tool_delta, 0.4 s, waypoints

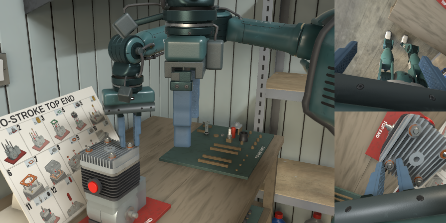R -87 298 749, 0 100 1, -96 0 -27, 21. L 28 157 465, 0 100 0, 17 0 99, 110. Base. Camera 516, 0 29 96, 100 0 0

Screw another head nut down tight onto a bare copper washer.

R500500500499501389500 L500500500 B500500500
